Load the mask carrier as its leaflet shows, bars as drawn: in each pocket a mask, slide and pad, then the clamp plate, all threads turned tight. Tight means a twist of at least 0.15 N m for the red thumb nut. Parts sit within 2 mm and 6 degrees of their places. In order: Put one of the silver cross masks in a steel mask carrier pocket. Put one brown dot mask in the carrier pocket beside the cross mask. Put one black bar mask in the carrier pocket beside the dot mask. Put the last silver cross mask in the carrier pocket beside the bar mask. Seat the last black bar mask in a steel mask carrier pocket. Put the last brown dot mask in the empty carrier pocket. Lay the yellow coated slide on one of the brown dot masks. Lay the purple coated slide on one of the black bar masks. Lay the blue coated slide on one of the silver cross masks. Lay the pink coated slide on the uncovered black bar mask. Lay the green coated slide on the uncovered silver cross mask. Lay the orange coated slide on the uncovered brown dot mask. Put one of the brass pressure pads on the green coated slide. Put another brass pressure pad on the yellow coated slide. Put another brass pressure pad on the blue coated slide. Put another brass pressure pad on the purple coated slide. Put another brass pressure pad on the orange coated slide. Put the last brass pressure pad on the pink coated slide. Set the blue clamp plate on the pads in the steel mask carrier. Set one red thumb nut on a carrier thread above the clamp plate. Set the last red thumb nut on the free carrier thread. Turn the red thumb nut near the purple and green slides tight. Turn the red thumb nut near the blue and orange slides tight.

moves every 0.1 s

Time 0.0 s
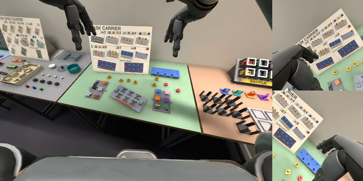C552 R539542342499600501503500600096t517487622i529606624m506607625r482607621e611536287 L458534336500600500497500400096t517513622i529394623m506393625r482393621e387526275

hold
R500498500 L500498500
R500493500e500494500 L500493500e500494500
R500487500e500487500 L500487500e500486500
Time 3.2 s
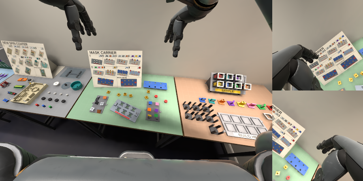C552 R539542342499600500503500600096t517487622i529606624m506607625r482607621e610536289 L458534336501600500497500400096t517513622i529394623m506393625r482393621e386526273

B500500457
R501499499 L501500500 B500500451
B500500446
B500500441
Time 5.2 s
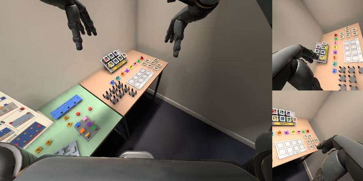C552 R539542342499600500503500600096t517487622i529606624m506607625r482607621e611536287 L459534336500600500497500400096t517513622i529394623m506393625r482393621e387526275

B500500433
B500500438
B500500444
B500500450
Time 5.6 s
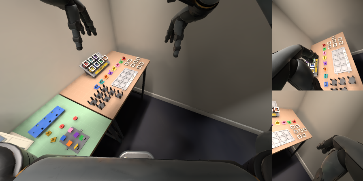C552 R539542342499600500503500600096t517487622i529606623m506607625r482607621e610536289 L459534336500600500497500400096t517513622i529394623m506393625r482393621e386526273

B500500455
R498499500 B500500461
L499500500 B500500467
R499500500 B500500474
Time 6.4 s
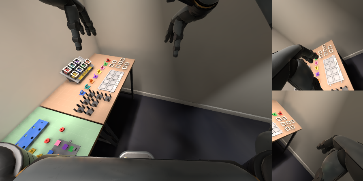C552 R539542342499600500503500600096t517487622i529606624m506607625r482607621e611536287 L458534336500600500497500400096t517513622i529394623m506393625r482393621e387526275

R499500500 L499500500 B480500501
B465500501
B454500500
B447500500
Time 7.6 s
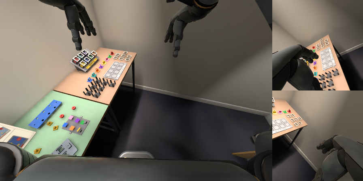C552 R539542342499600500503500600096t517487622i529606623m506607625r482607621e611536285 L458534336500600500497500400096t517513622i529394623m506393625r482393621e387526274

R498498497 B500500530
B500500537
R498499499 L498500498 B500500543
B500500548
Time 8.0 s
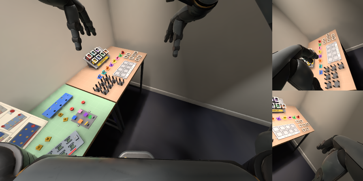C552 R538542342499600501503499600096t517487622i529606623m506607625r482607621e612536285 L458534336500600500497500400096t517513622i529394623m506393625r482393621e388526277

R500501502 B500500554
L499500500 B500500560
B500500565
R498499498 B500500570
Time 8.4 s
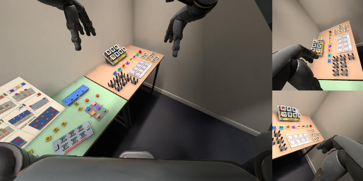C552 R538542342499600500503500600096t517487622i529606623m506607625r482607621e613536284 L458534336500600500497500400096t517513622i529394623m506393625r482393621e388526277

B500500574
R499500500 B500500577
B500500580
B500500582
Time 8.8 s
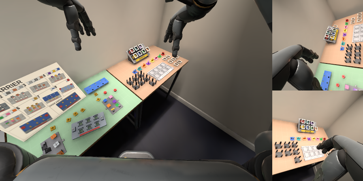C552 R538542342499600500503500600096t517487622i529606623m506607625r482607621e611536287 L458534336501600500497500400096t517513622i529394623m506393625r482393621e386526274

B500500583
B500500583
B500500583
B500500582
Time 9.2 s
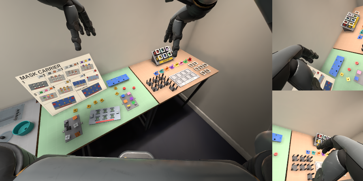C552 R538542342499600500503500600096t517487622i529606623m506607625r482607621e613536284 L458534336501600500497500400096t517513622i529394623m506393625r482393621e388526278

B500500580
B500500577
B500500574
B500500570
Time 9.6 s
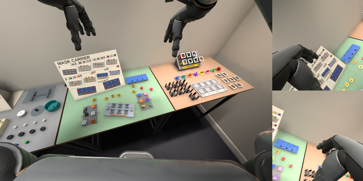C552 R538542342499600500503500600096t517487622i529606623m506607625r482607621e613536284 L458534336501600500497500400096t517513622i529394623m506393625r482393621e388526277

B500500566
B500500561
B500500555
B500500548
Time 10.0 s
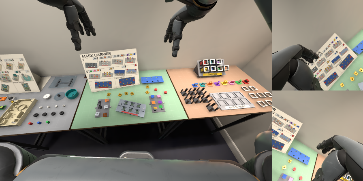C552 R538542342499600500503500600096t517487622i529606623m506607625r482607621e611536287 L458534336501600500497500400096t517513622i529394623m506393625r482393621e387526274

B500500541
R502500499 L502499500 B500500535
B500500528
B500500520
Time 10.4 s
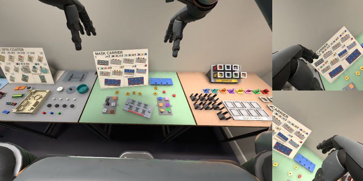C552 R538542342499600500503500600096t517487622i529606623m506607625r482607621e612536286 L458534336501600500497500400096t517513622i529394623m506393625r482393621e387526275

B500500513
R502500500 L501500500
hold
hold
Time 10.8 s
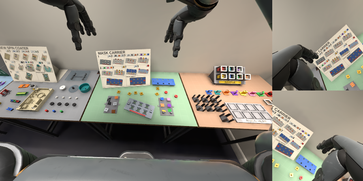C552 R539542342499600500503500600096t517487622i529606623m506607625r482607621e611536287 L458534336501600500497500400096t517513622i529394623m506393625r482393621e387526275

L501500500
hold
hold
hold
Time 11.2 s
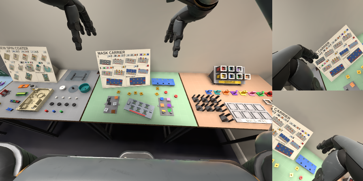C552 R539542342499600500503500600096t517487622i529606623m506607625r482607621e611536287 L458534336501600500497500400096t517513622i529394623m506393625r482393621e387526275

R499501499500500501500
R495505498498499504500
R490511496496498508500e503507498
R485516494494498513500e505508495
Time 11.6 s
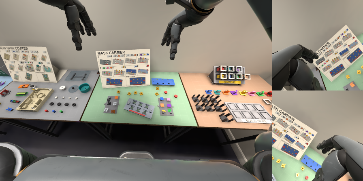C552 R536545341493600497502503600096t517487622i529606623m506607625r482607621e612538287 L458534336501600500497500400096t517513622i529394623m506393625r482393621e387526275

R479518491492498518500e507511493
R474520486489498523500e509516491
R471519481486499528500e509519489
R469514479482502533500e512521485
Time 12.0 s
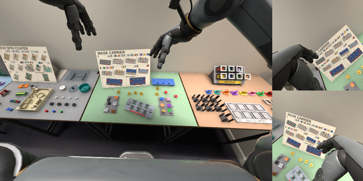C552 R522553333456587479495521598096t517487622i529606623m506607625r482607621e616544283 L458534336501600500497500400096t517513622i529394623m506393625r482393621e387526275

R468507478477506537500e512521483
R471498480472509540500e511522482
R477490485468513542500e513523477
R485484495464518544500e512522475
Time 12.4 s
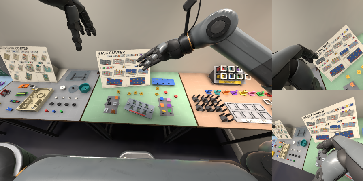C552 R510551325417541463487551585096t517487622i529606623m506607625r482607621e621554275 L458534336501600500497500400096t517513622i529394623m506393625r482393621e387526275

R496480508460523544500e512519472
R509483522456526543500e511517471
R523491534453529542500e510514469
R535506544452531540500e509513469
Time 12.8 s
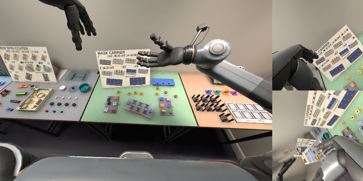C552 R515542338409458507465583543096t517487622i529606623m506607625r482607621e626561262 L458534336501600500497500400096t517513622i529394623m506393625r482393621e387526275

R546523548452533537500e507511470
R553540546451534533500e506507472
R557555538453534529500e506503472
R558566527456533525500
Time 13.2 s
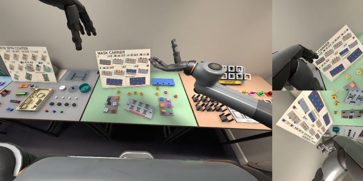C552 R540561359455455578437577509096t517487622i529606623m506607625r482607621e628564250 L458534336501600500497500400096t517513622i529394623m506393625r482393621e387526275

R556573514459532521500
R551572503463530518500e503498480
R543567493468526514500e502499483
R535558487473522510500e501498487
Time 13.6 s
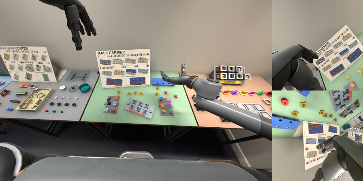C552 R560589360496493600422563502096t517487622i529606623m506607625r482607621e630564241 L458534336501600500497500400096t517513622i529394623m506393625r482393621e387526275

R527546485479517507500e501496490
R519532488485512505500e501497493
R510519492491507503500
R503507496496503501500
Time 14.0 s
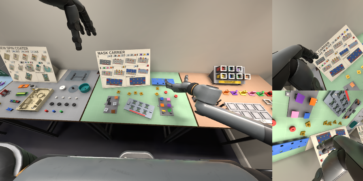C552 R570606355515517597417556503096t517487622i529606623m506607625r482607621e630563237 L458534336501600500497500400096t517513622i529394623m506393625r482393621e387526275

R501501499
hold
hold
hold
R502500502499502501500
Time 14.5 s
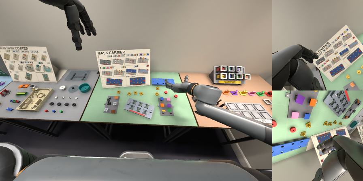C552 R570605355516518597418556503096t517487622i529606623m506607625r482607621e630563237 L458534336501600500497500400096t517513622i529394623m506393625r482393621e387526275

R508501505498505502500
R516503508495510505500e498508502
R524505510492516507500e497513503
R530509510488521510500e497515504
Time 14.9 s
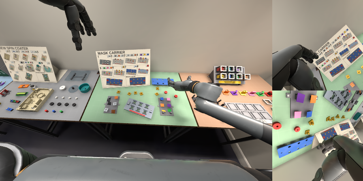C552 R577607358529526592415551512096t517487622i529606623m506607625r482607621e630566238 L458534336501600500497500400096t517513622i529394623m506393625r482393621e387526275

R533514507484525513500e496518505
R531518501480526516500e494521507
R524523494476526518500e492523509
R514524486473525520500e490525511
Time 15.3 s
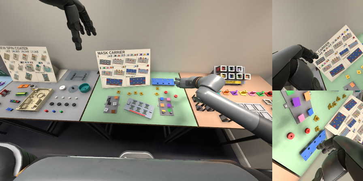C552 R590615358548554569413539530096t517487622i529606623m506607625r482607621e627574241 L458534336501600500497500400096t517513622i529394623m506393625r482393621e387526275

R502523478470521522500e489524511
R490519471468516523500e489522512
R479512467467511524500e488521513
R473504466468506523500e487520514
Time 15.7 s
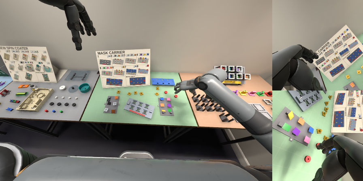C552 R587626344532593515412524541096t517487622i529606623m506607625r482607621e622585246 L458534336500600500497500400096t517513622i529394623m506393625r482393621e387526275

R471495467470501521500e486518514
R472489469474497520500e487516513
R476485472479494517500e489513511
R482485477483493514500e491510509
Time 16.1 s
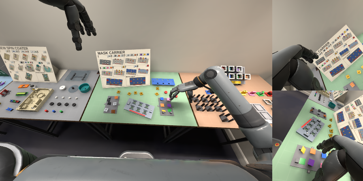C552 R575623330506598481406512532096t517487622i529606623m506607625r482607621e617592251 L458534336501600500497500400096t517513622i529394623m506393625r482393621e387526275

R488486483487494510500e492507508
R493491489492496507500e495505505
R496496495e498502502
hold
